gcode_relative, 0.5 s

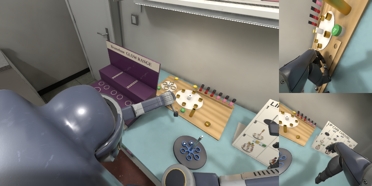R 480 -116 275, 0 0 -100, 100 0 0, 96, tips 15 -12 123, 21 106 124, 4 106 125, -13 107 122, -28 104 102. L 593 379 12, 5 49 -87, -99 11 0, 11, tips 17 -29 106, 18 -66 108, 7 -43 74, -10 -40 66, -21 -40 59. Base. Head 51 46. Camera 85 64 686, 44 54 -72, 77 -63 0

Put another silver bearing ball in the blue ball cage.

T2 G91 G1 X-0.4 Y-0.1 Z-0.1 A0.0 B0.0 C0.0 S1.9
T2 M100 (thumb) 0.6 -5.3 -0.8
T2 M100 (index) 0.9 6.1 -1.0
T2 M100 (middle) 0.0 -0.1 -5.8
T2 M100 (ring) 0.1 -0.5 -4.3
T2 M100 (little) 0.4 -1.0 -4.6
